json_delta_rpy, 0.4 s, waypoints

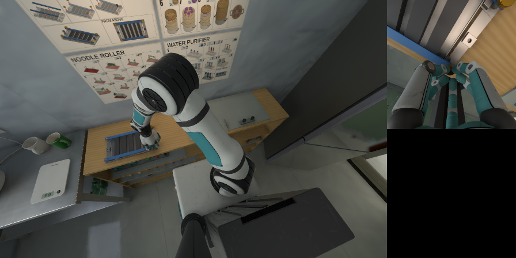R 409 312 862, 0 0 -100, -34 -94 -1, 17, tips 0 -19 145, 16 -7 145, 13 11 144, -5 13 143, -16 -1 144. Base. Camera 7 169 1630, 49 -15 -86, -29 -96 0

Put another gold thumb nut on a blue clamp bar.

{"arm": {"position": {"x": 31.5, "y": -51.4, "z": 28.7}, "rotation": {"roll": -0.2, "pitch": 0.2, "yaw": 23.1}, "grip": 0.23, "thumb": {"thumb_x": 0.0, "thumb_y": -6.9, "thumb_z": 1.4}, "index": {"index_x": 7.8, "index_y": -1.7, "index_z": 2.0}, "middle": {"middle_x": 2.5, "middle_y": 9.8, "middle_z": 2.6}, "ring": {"ring_x": -9.7, "ring_y": 7.2, "ring_z": 3.4}, "little": {"little_x": -8.8, "little_y": -6.8, "little_z": 2.5}}, "base": {"forward": -0.1, "left": 0.2, "turn_left": 0.0}}
